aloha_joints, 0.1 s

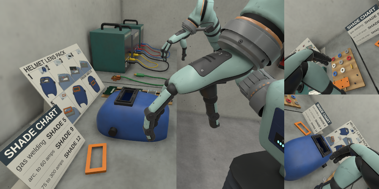R joints -46 90 103 120 141 -113 66, 330 -420 289, 0 0 -100, 100 -4 0, 64, tips 13 0 104, 18 76 105, 3 77 105. L joints 130 54 -67 97 130 -121 114, 496 52 337, 0 0 -100, -100 0 0, 81, tips 13 10 103, 18 -89 104, 3 -90 105. Torso joints 168. Base. Camera 598 237 497, -18 -86 -48, -98 19 3
[2.276, 0.937, -1.174, 1.702, 2.278, -2.111, 1.995, 1.00, 0.013, 0.010, 0.103, 0.018, -0.089, 0.104, 0.003, -0.090, 0.105, -0.805, 1.569, 1.802, 2.097, 2.469, -1.966, 1.145, 0.80, 0.013, 0.000, 0.104, 0.018, 0.076, 0.105, 0.003, 0.077, 0.105, 0.168, 0.000, 0.000, 0.000]

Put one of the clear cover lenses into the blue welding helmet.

[2.276, 0.937, -1.174, 1.701, 2.277, -2.111, 1.994, 1.00, 0.013, 0.010, 0.103, 0.018, -0.089, 0.104, 0.003, -0.090, 0.105, -0.775, 1.430, 1.674, 2.161, 2.345, -1.878, 1.056, 0.76, 0.013, 0.004, 0.104, 0.018, 0.075, 0.105, 0.003, 0.076, 0.105, 0.168, 0.000, 0.000, 0.000]
